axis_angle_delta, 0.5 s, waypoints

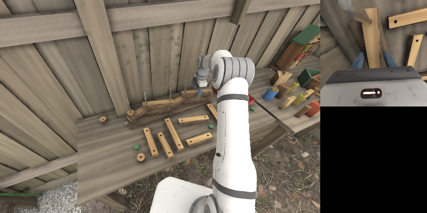R 726 119 97, 0 0 -100, -92 -40 0, 58. Base. Head 16 48. Camera 0 172 713, 64 18 -74, 27 -96 0

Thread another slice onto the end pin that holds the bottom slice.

position: -1.5 -2.5 4.0; rotation: -0.92 -0.32 -0.22 4.5
base: 0.0 0.0 0.0
head: -0.1 0.0
